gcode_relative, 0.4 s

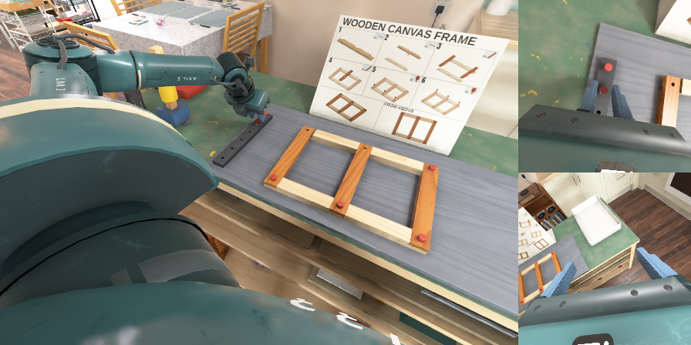R 376 -346 1287, 76 3 -65, -1 -100 -6, 110. L 488 567 916, 50 17 -85, 34 -94 1, 26. Base. Head 51 46. Camera 81 62 1336, 44 54 -72, 77 -64 0

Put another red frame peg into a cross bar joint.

T2 G91 G1 X-0.5 Y-0.4 Z-9.4
